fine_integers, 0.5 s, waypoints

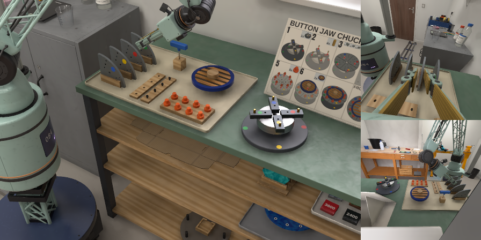R 499 295 153, -71 37 -60, 44 90 3, 24. Base. Camera 779 -1314 1025, -7 78 -62, 100 6 -4
49949,29523,15299,-4911,-21744,-2850,2354,0,0,0

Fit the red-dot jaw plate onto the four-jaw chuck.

42563,34534,10506,-5908,-21164,-3033,2354,13,-15,0
